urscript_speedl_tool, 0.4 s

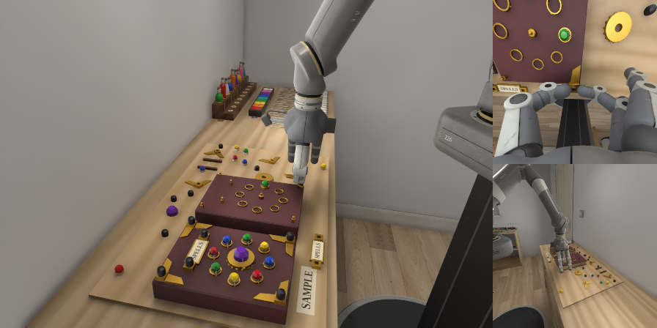R 143 417 729, 1 100 0, 22 -1 98, 10, tips 0 -19 158, 30 96 176, 0 15 160, -30 101 174. Base. Camera 502, 1 47 88, 100 -3 0

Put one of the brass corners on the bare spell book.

speedl(in_tool([0.000, -0.001, 0.005, 0.00, 0.00, 0.00]), a=5)
rq_move(255)
set_thumb([0.000, 0.000, 0.000])
set_index([0.000, -0.004, 0.001])
set_middle([0.000, 0.000, 0.000])
set_ring([0.000, -0.012, 0.005])
set_base([0.000, 0.000, 0.000])
